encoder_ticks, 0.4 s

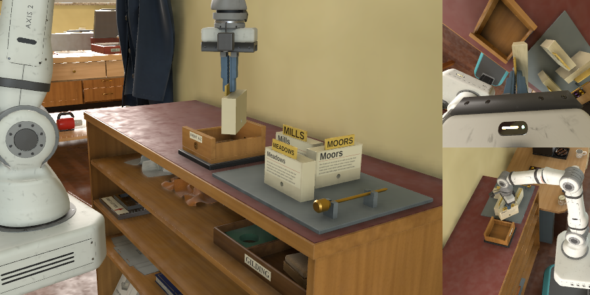R joints 15 4 110 0 66 -51, 468 -105 187, 1 0 -100, 59 -80 0, 3. Torso joints 418. Base. Camera -256 -933 354, 62 74 -27, 76 -65 0
2214,2093,3297,2053,2796,1465,3,418,0,0,2048

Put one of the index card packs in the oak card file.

2103,2070,3323,2049,2791,1179,0,418,0,0,2048
